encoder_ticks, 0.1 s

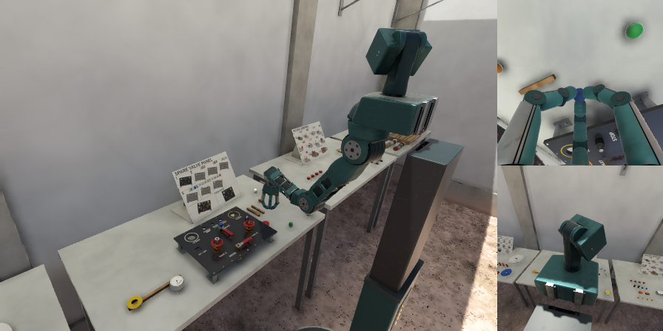R joints 9 24 76 -28 -71 -133, 552 -126 91, 1 0 -100, -60 80 0, 11, tips 0 -15 151, 11 7 151, -12 7 151. Torso joints 796. Base. Camera -239 830 899, 65 -64 -42, -69 -72 4
2152,2319,2910,1726,1244,531,11,0,-15,151,11,7,151,-12,7,151,796,0,0,2048

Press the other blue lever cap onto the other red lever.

2101,2296,3037,1723,1132,510,15,0,8,137,-18,-10,129,17,-10,128,796,0,0,2048
